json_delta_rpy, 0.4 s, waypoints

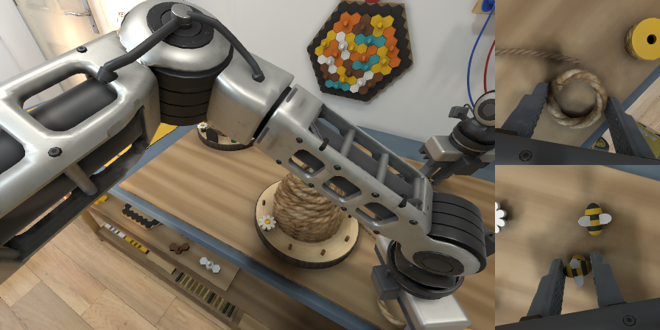R 570 -335 35, 17 3 -98, 15 -99 0, 28. L 282 -196 24, 5 -25 -97, -98 -19 0, 62. Base. Head 10 42. Camera 122 15 420, 73 13 -67, 18 -98 0

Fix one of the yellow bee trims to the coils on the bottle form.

{"right": {"position": {"x": -1.5, "y": 1.7, "z": 20.1}, "rotation": {"roll": 0.0, "pitch": 0.1, "yaw": 0.8}, "grip": 0.18}, "left": {"position": {"x": 0.0, "y": 0.0, "z": 12.2}, "grip": 0.51}}
